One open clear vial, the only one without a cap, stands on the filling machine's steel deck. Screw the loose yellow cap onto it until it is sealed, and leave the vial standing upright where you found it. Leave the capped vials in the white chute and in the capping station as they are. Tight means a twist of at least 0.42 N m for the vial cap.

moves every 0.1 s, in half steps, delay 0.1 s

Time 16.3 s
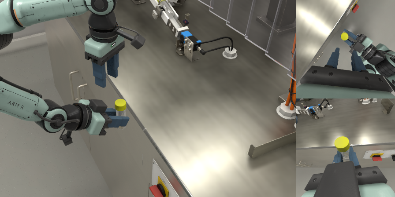C542 R488693446571550550558500418023e398615386 L481664446500600500448500415039e412632450

L527568492
L514542495
L506522498500500500500
hold
hold
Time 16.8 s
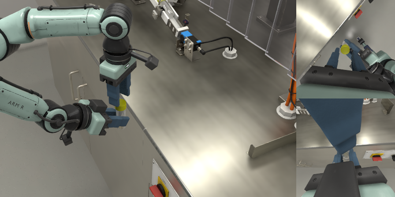C542 R488693446571550550558500418023e398615386 L485675445500600500450500413039e413633450

hold
hold
L500504500500496500500
L502510500500492500500
L502522500500484500500
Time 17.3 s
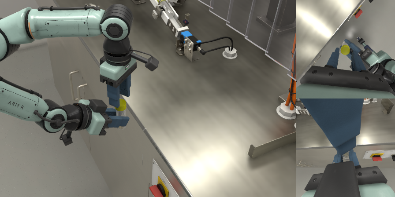C542 R488693446571550550558500418023e398615386 L485675445500600500451500413039e413633450

L502530500500478500500
L502530500500476500500
L502524500500480500500
hold
hold
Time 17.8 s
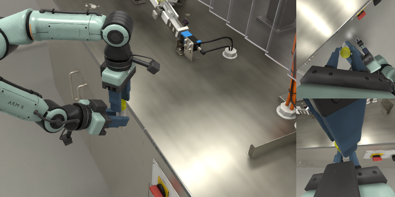C542 R488693446571550550558500418023e398615386 L486680445500600500462500407039e412632450

L500504500
L500502500500500500461
hold
hold
hold
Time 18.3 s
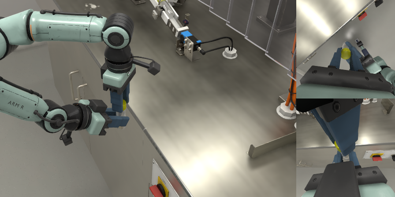C542 R488693446571550550558500418023e398615386 L486680445500600500464500407029e412632450

L500500500500506500500
R498500502500494500500 L500500500500546500500
R498500502500488500500 L500500500500590500500
R498500502500484500500 L500500500500628500500
R498500502500480500500 L500502500500646500500
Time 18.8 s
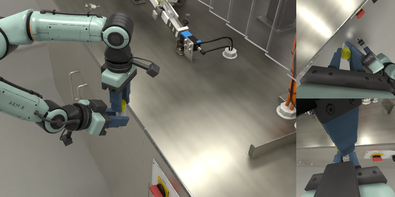C542 R488693446569550552560500420023e401614384 L486680445500600500441500419029e412633451

R498500502500480500500 L500502500500654500500
R498500502500480500500 L500500500500656500500
R498500502500480500500 L500500500500658500500
R498500502500480500500 L502500500500658498500
R498500502500480500500 L502500500500658500500
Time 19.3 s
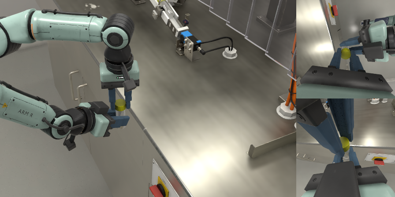C542 R487693446562550561570500428023e410613374 L486681445500600500400500506029e413634454

R498500502500480500500 L502500500498658500500
R498500502500480500500 L502500500498658500500
R498500502500480500500 L502500500498658500500
R498500502500480500500 L500500498498658498500
R498500500500480500500 L500500498500658498500
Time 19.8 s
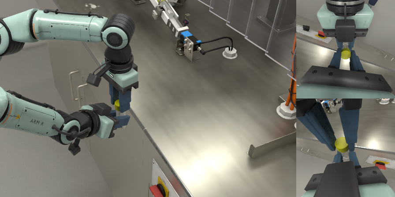C542 R487693447553550568578500438023e419614365 L486681445499600500454500589029e413635457

R496502502500480500500 L500500498498658498500e504510522
R498500502500480500500 L502500498500658500500
R498502502500480500500 L502500498500658500500
R498500502500478500500 L502500498498658500500
R498498500500480498500 L500500496498658500500
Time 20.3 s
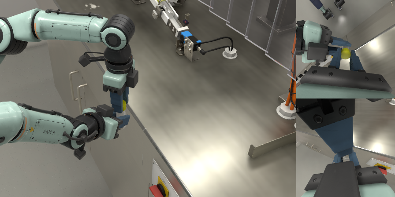C542 R487693447544550574586500449023e427617356 L486681445500600501552500585029e414637461

R498498500500480498500 L500500496498658500500
R498498502500480498500 L500500498500658500500
R498498502500480500500 L500500498500658500500
R498500504500480500500 L500502498500658500500
R498500502500480500500 L500502498500658502500
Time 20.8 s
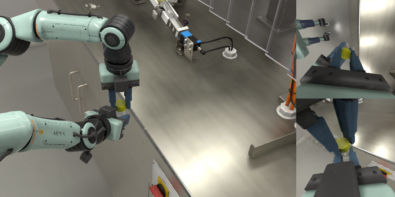C542 R487693447534550580592500460023e429618354 L486681445500600500600500499029e415639463

R498500502500480500500 L500502498500658502500
R498500502500480500500 L500502498500658502500
R498502502500480500500 L500502498500658500500e509518515
R498502502500480500500 L500502498500658500500
R498502502498480500500 L500502498498658500500
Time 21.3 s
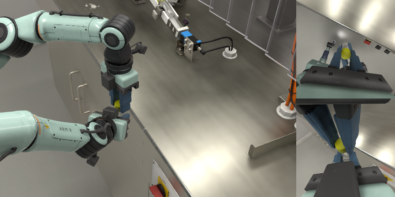C542 R486693447524550584596500473023e430618357 L486681445500600500550500413029e416642465

R498500502498480500500 L500502500500652500500
L500500500500612500500e509516513
R498502502500490500500 L500500500500568500500
hold
hold
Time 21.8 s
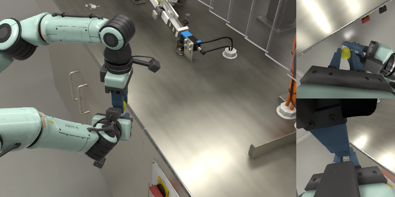C542 R486693447515550585598500482023e431618360 L486681445500600500475500403029e418644467

hold
hold
L502500500500500500510
hold
L500500500
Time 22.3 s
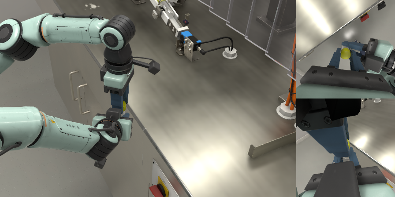C542 R486693447514550586599500483023e431618361 L486681445500600500472500404039e418645467

hold
R502498500500502500500 L500500500500492500500
R502498500500508500500 L500500500500454500500
R502498500500514500500 L500500500500410500500
R502500500500518500500 L500500500500372500500
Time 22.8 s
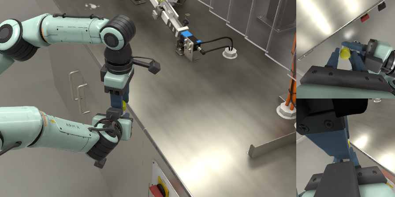C542 R486693447516550585598500481023e430618360 L486682445500600500482500402039e418644467

R502500498500520500500 L500500500500352500500
R502500498500520500500 L500500500500344500500
R500500498500520500500 L500500500500342500500
R502500498500522500500 L500500500500340500500
R500500498500522500500 L500500500500340500500
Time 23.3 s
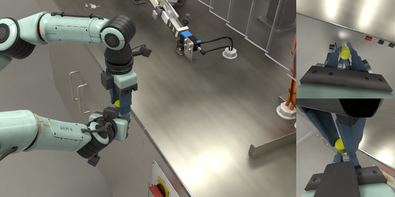C542 R487693447527550583595500469023e430618355 L486682445500600500570500429039e416641465

R502500498500522500500 L500498500500340500500
R500500500500520500500 L500500500500342500500e494490494
R502500498500520500500 L500500500500342500500
R500502500500520500500 L500500500500340500500
R500502500500522500500 L500500500500340500500
